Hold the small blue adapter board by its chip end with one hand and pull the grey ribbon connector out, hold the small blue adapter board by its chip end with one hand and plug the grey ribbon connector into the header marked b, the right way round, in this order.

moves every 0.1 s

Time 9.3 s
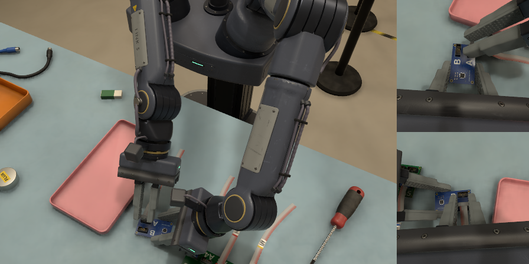C553 R473675325486574434403501522017e474586427 L479680322430570516522500598039e543590369

R500499501500500497500
R500499501501500504500
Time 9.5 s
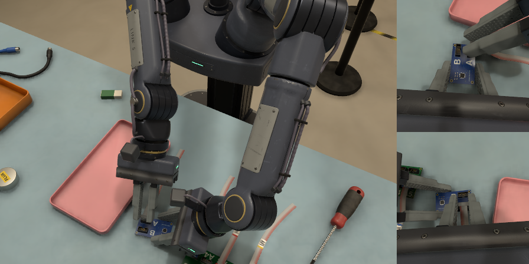C553 R473674325488574434403503522017e472585427 L479680322430570516522500598039e543589369

R500499501501500505500
hold
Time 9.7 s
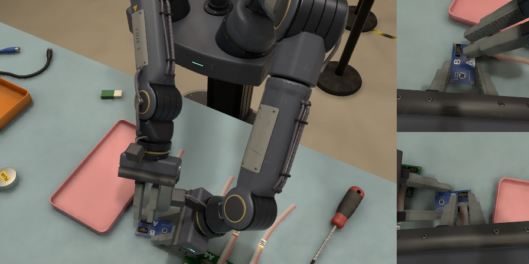C553 R473674325485574435403500522017e474586427 L479680322430570516522500598039e543590369

hold
R500499501
hold
R500497501
